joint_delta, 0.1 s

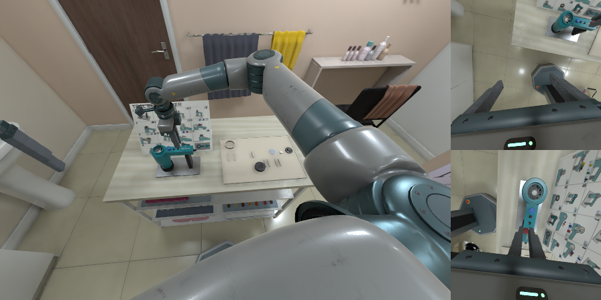R joints 90 15 -100 88 -89 80 2, 623 -10 1057, -1 0 -100, 94 -33 -1, 15. L joints -26 130 33 124 120 -71 49, 463 330 1275, 0 0 -100, 0 -100 0, 128. Torso joints 865. Base. Head -24 52. Camera 125 -28 1583, 56 -25 -79, -40 -91 0

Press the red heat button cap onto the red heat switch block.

R489458502434496495478485 L500501501501501501501500 B500500500
